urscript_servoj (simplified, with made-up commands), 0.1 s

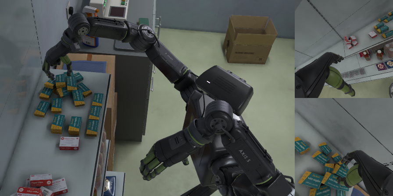R joints 133 33 -110 54 107 -85 23, 584 -280 1331, -10 8 -99, 99 -5 -10, 47, tips 15 15 125, 24 78 126, 7 78 125, -10 41 66, -22 39 59. L joints 0 138 55 82 125 -100 31, 328 274 1470, 0 0 -100, -100 0 0, 96, tips 15 12 123, 21 -106 124, 4 -106 125, -13 -107 122, -28 -104 102. Torso joints 460. Base. Camera 559 797 2302, -21 -67 -72, -97 22 8
right: servoj([2.3250, 0.5805, -1.9131, 0.9344, 1.8762, -1.4845, 0.4035])
right: rq_move(129)
right: set_thumb([0.015, 0.015, 0.125])
right: set_index([0.024, 0.078, 0.126])
right: set_middle([0.007, 0.078, 0.125])
right: set_ring([-0.010, 0.041, 0.066])
right: set_little([-0.022, 0.039, 0.059])
left: servoj([-0.0082, 2.4023, 0.9551, 1.4260, 2.1859, -1.7390, 0.5340])
left: rq_move(0)
left: set_thumb([0.015, 0.012, 0.123])
left: set_index([0.021, -0.106, 0.124])
left: set_middle([0.004, -0.106, 0.125])
left: set_ring([-0.013, -0.107, 0.122])
left: set_little([-0.028, -0.104, 0.102])
set_torso([0.460])
set_base([0.000, 0.000, 0.0000])

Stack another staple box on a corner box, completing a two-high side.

right: servoj([2.2833, 0.6017, -1.8907, 0.8534, 1.8832, -1.5029, 0.2886])
right: set_index([0.024, 0.077, 0.126])
right: set_little([-0.021, 0.039, 0.058])
set_base([0.000, 0.000, -0.0001])
